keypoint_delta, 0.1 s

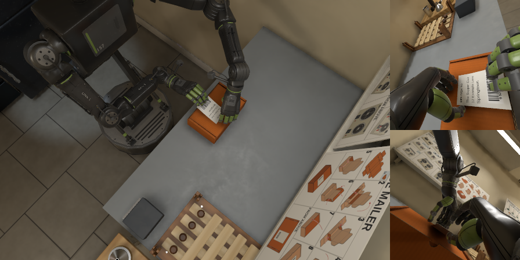R 64 1062 498, 70 49 -52, 42 -87 -26, 25, tips 14 26 124, 21 66 125, 4 65 125, -13 66 122, -28 68 109. L 155 1088 451, -3 99 11, 15 -10 98, 50, tips 15 -19 124, 23 -88 126, 3 -79 126, -12 -76 122, -27 -78 109. Base. Camera 1982, 3 95 32, 100 -3 0

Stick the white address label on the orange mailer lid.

R502501499500496499497504502t501503500i500500499m500500500r500500500l500500500 L502518501498496508500502517t499500500i498509500m500494502r500500500l500500500 B500500500
